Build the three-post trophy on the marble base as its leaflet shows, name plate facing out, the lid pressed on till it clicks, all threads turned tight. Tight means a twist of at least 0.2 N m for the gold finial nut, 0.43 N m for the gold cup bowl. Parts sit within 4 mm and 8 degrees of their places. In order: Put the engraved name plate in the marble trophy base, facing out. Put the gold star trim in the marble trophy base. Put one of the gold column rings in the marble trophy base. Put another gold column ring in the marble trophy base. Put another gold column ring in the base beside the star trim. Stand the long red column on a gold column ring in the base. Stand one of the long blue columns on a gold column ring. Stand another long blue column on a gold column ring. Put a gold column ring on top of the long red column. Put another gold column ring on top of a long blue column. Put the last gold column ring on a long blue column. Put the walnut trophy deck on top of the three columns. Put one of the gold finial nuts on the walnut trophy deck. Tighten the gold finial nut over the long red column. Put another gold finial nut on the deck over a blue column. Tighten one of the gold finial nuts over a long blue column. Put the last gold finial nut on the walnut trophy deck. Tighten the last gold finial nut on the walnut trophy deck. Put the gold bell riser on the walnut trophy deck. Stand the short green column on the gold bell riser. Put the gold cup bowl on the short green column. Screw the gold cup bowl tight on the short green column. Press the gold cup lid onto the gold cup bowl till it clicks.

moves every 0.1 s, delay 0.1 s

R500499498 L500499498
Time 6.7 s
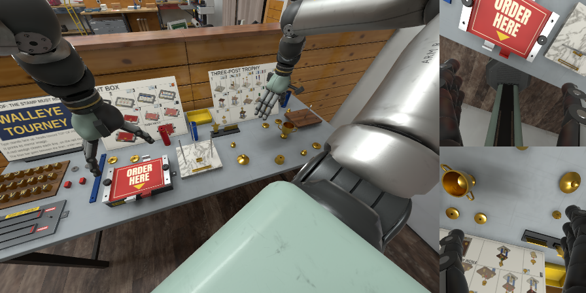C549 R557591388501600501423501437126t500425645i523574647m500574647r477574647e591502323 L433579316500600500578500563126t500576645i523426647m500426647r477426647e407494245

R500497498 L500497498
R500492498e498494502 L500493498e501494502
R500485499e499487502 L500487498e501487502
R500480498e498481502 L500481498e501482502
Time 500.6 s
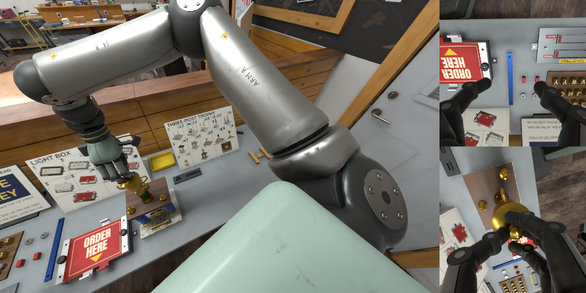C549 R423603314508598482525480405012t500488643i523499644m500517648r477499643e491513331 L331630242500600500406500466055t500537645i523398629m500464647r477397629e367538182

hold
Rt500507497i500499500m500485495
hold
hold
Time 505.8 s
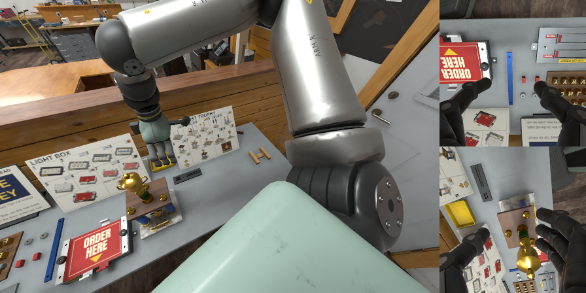C549 R456593328500600500526500403060t500460645i523538646m500538647r477538647e527502342 L331631242500600500406500466055t500537645i523398629m500464647r477397629e367538181

done
